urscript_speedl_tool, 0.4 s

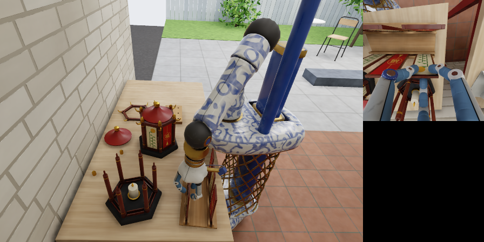R 57 606 420, -1 100 1, -57 0 -82, 25, tips 0 -20 147, 18 10 147, -18 10 147. Base. Camera 765, 3 60 80, 100 -4 0

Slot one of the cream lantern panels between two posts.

speedl(in_tool([0.000, 0.000, 0.000, 0.00, 0.00, 0.00]), a=5)
rq_move(240)
set_thumb([0.000, 0.015, 0.000])
set_index([-0.011, -0.008, 0.000])
set_middle([0.013, -0.008, 0.001])
set_base([0.000, 0.000, 0.000])
